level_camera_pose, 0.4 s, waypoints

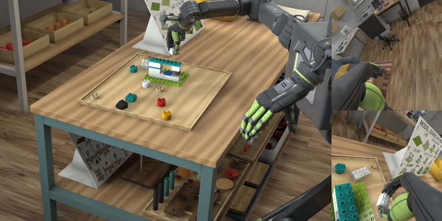R 68 804 1954, 0 100 1, -36 -1 93, 26, tips 15 27 124, 24 68 125, 7 68 125, -10 42 56, -22 42 51. L 269 619 1040, 0 100 0, 98 0 19, 96, tips 15 12 123, 21 -106 124, 4 -106 125, -13 -107 122, -28 -104 102. Base. Camera 912, 2 49 87, 100 -4 0
R517701738500600501464499593026t500500500i500500500m500500500r500500500l500500500 L567655510500600500598500519096t500500500i500500500m500500500r500500500l500500500 B500500500

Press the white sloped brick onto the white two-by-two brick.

R518698731500600500493500600011t503529490i498485496m499485495r500502499
